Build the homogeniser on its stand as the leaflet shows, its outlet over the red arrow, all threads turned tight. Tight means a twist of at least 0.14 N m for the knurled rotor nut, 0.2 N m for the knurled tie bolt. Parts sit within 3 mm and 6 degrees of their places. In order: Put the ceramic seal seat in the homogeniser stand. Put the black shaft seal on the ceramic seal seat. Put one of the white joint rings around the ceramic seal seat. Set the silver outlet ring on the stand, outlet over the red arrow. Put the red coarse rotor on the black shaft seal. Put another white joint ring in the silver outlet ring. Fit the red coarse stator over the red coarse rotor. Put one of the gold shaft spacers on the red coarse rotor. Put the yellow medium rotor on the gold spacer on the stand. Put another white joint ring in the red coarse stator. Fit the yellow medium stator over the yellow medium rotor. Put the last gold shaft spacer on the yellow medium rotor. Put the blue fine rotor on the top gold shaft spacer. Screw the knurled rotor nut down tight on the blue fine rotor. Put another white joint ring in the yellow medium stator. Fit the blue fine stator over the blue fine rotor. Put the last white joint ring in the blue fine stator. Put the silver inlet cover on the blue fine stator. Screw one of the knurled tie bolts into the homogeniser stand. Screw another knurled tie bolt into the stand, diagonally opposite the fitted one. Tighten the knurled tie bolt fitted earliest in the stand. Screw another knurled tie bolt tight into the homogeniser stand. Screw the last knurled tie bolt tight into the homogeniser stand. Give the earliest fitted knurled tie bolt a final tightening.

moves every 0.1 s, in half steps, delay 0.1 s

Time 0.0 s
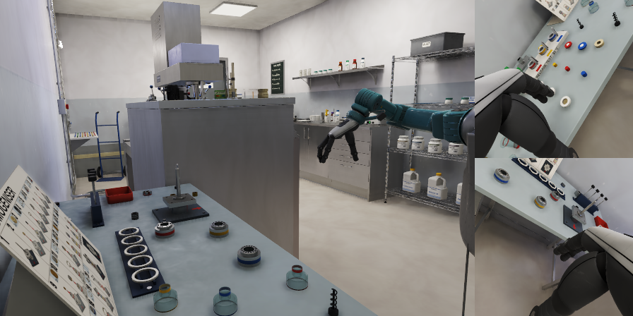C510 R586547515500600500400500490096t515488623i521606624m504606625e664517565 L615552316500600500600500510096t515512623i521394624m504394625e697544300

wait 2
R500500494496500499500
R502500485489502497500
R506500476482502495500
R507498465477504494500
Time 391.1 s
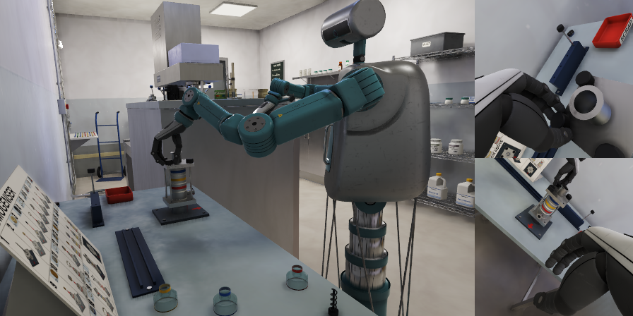C510 R525531582500600500411500455038t514520624i524573625m507573625e593490649 L442543508500600500599500513023t516472625i525435626m506434625e513519460

L501498502498454501500i500501500m500505500e493482541
L501500502498546501500t502489497i499505498m500504498
L502502499499568498500t503478493i498510496m500509495
L503500497500536500500t503472489i498513495m499512494
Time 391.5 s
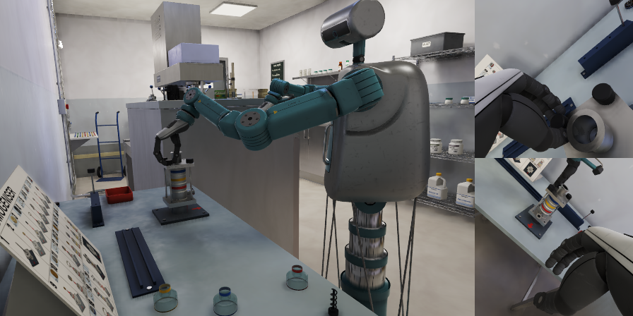C510 R525531582500600500411500455038t514520624i524573625m507573625e593490649 L441543508499600500593500536018t516470625i524438626m506437626e512518464

Li497514495
Lt500475491
L499498498499500498500t500477492i497513496m500511495
Lt500476491
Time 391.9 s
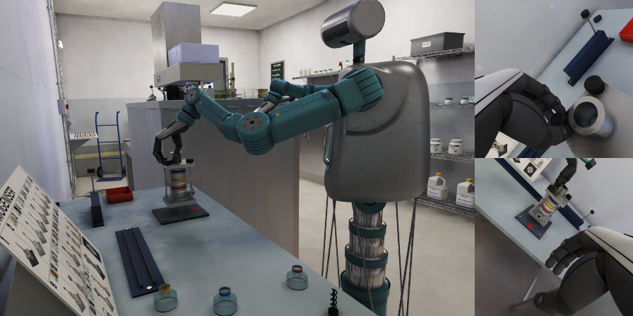C510 R525531582500600500411499455038t514520624i524573625m507573625e593490649 L442543508499600500596501528016t517469624i524438625m505437625e512518463

hold
L499500498500518500500
L499500498500564500500t499477492
L499500498499604498500t499478492i498512496
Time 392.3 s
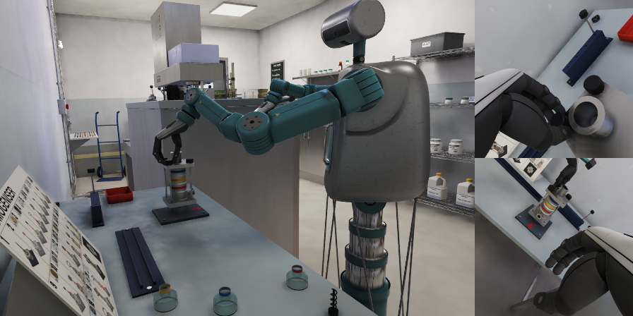C510 R525531582500600500411499455038t514520624i524573625m507573625e593490649 L442543508500600500598500518016t516469624i524438626m506437625e513519459

L499500498499620498500m500510496
L499500498502618499500t499486495i499508497m500507497
L499500498502614499500t500497499i500502499m500502499e495470481
L499500498502602501500t500501500i500499500m500499500
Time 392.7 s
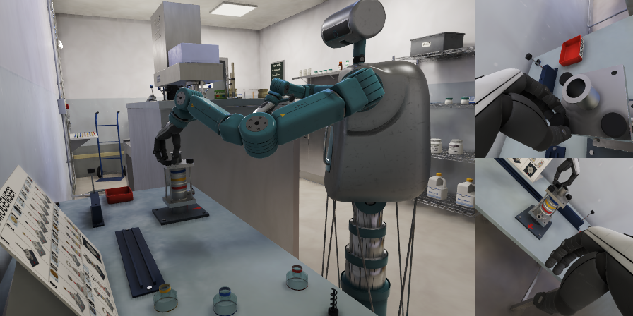C510 R525531582499600500411499455038t514520624i524573625m507573625e593490649 L442543508501600499586499448016t516469624i524438626m506437625e514518451

L499500498502530501500t500501500i499498500m500499500e496498509
L500500500500446500500t499501500i499498500m500498500
L500500500500396500500t500502500i500498500m500497500
L500500500500380500500t500503500i500498500m500497500
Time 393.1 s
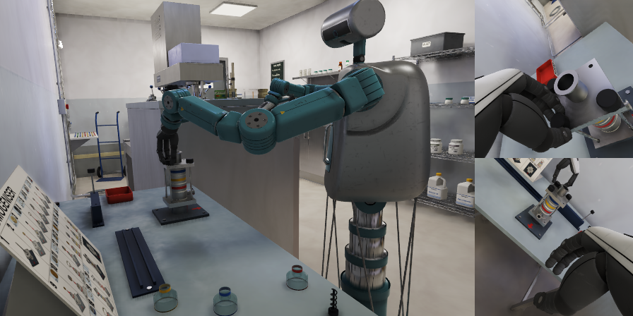C510 R525531582500600500411500455038t514520624i524573625m507573625e593490649 L442543508500600499579499438021t516471624i524435626m506435625e514518451

L499500502500376500500i500498500m500498500
L499500504500374500500t499498500i500501500m501501500
L499498502501374502500t499495500m501505500
L501498502498378501500
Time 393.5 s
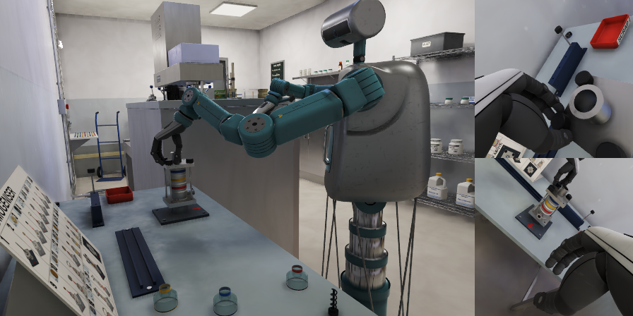C510 R525531582500600500411500455038t514520624i524573625m507573625e593490649 L441543508501600500599499511025t516473624i524433626m506433625e513519459

L501498502498446501500t500499500m500505500
L501500502498542501500t501496499i500503499m500501499
L499502498500606500500t502486496i499508498m499507497
L501502498500624500500t503474491i498513496m499512495e509514402
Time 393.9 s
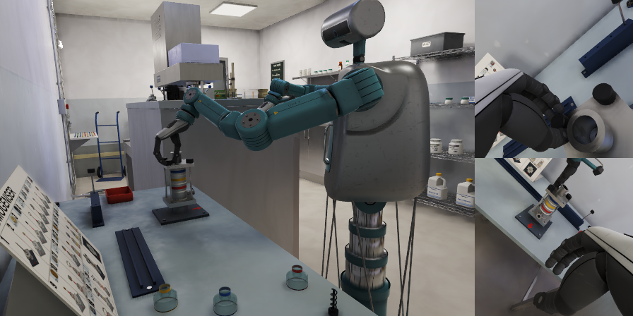C510 R525531582500600500411499455038t514520624i524573625m507573625e593490649 L441543508500600500594500535020t515471625i524436625m506436625e513519463

L500500500500626500500t502469488i498515495m499514494
L500500500499624498500t501473489i498513495m500512494
L500500500502620499500t500488497i499506499m500505498
L500500500502614499500t500501500i499500500m500499500
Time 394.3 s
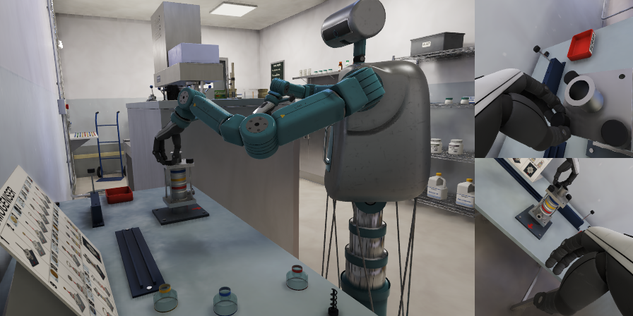C510 R525531582499600500411499455038t514520624i524573625m507573625e593490649 L442543508500600499586499449016t515468624i524437625m506437625e514518451

L500498500502570499500t500502500i500499500m500499500
L499500502502486499500t500503500i500498500m500499500e502510501
L500500500500416500500t500502500m500498500
L502500499500386500500
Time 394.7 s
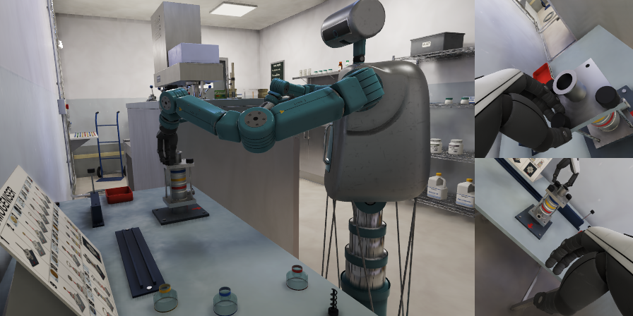C510 R525531582500600500411500455038t514520624i524573625m507573625e593490649 L441543508500600500566499424021t516472624i524436625m506436625e513516452

L501498502500378500500
L499500504501376502500
L499500502501374502500t499495500i499501500m501504500
L498500501498374501500t499494500m501505500
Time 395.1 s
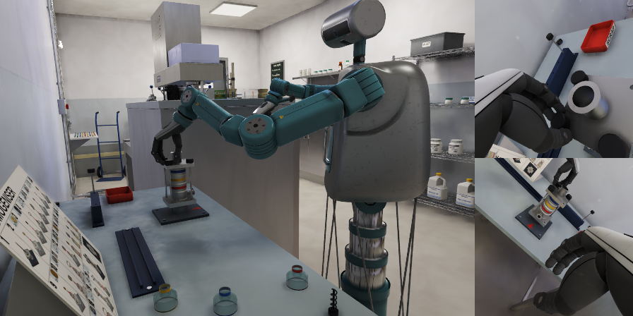C510 R525531582500600500411500455038t514520624i524573625m507573625e593490649 L442543508501600500600499499023t516472624i524434626m506434625e514520458

L501498502498404501500i500501500
L501498502498494501500t502492498i500504499m500503499
L500500500498578501500t504481494i499510497m499509496
L501500498500618500500t505472488i498514495m499514493e509520402
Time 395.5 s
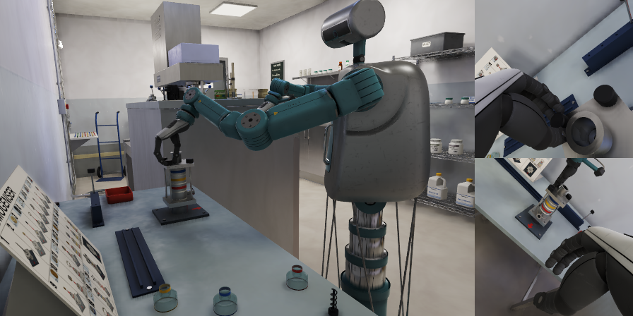C510 R525531582500600500411499455038t514520624i524573625m507573625e593490649 L441543508500600501585500552019t514470625i524435626m507436626e512518471

L499500498500626500500t503473489
L498500501500626500500t502472489i498514496m499514494
L498498501500624500500t501482494i499509498m500509497
L498498501502620499500t500496499i500502500m500502500e491468482
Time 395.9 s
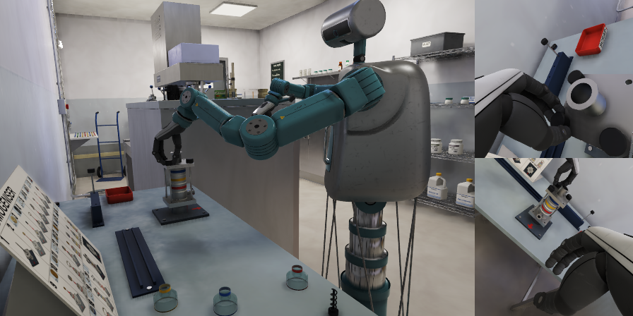C510 R525531582499600500411499455038t514520624i524573625m507573625e593489649 L442543508500600499595500469016t516468624i524437625m506437625e514520453

L498498501502604499500t500501500i500499500m501499500
L500498500502530501500t500501500i499498500m500498500e496498509
L501500502500446500500t500501500i499497500m500498500
L502500499500394500500t500500499m500497500
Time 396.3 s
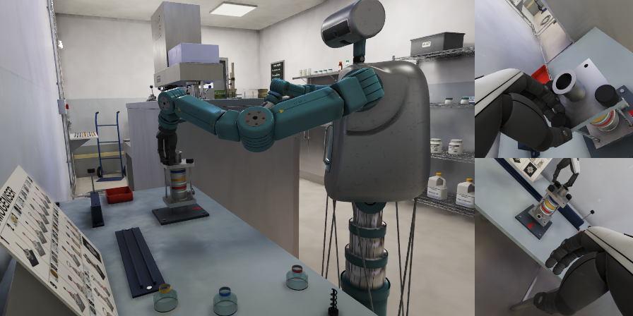C510 R525531582500600500411500455038t514520624i524573625m507573625e593490649 L441543508500600500560500420020t516472625i524436625m506436626e513516453

L500500500500378500500
L499500502501376502500t500501500
L499500502498376501500t499500501i500502500m500502500
L499498502498374501500t499496501i500506500m500506500
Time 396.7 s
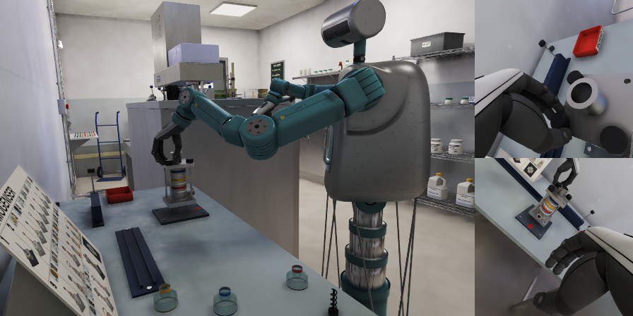C510 R525531582500600500411500455038t514520624i524573625m507573625e593490649 L442543508501600501600499499024t516472624i524434626m506433626e514520460

L501498502498378501500t499495500
L500498500496446501500t500497499m500503499
L502500499498542501500t502486496i499506498m500506497
L501502498500604500500t503477492i498510496m500511494
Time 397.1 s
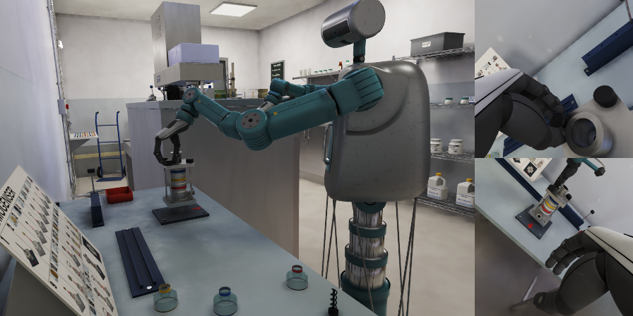C510 R525531582500600500411500455038t514520624i524573625m507573625e593490649 L441543508500600500586500552019t514471625i524437626m506436626e513519469

L501500498500622500500t503475491i498511496m500512495
L501500498498626501500t502474490i498512495m499513494
L499498498500626500500t501476491i498512496m499512495
L499498498502622499500t500489497i499505498m500505498
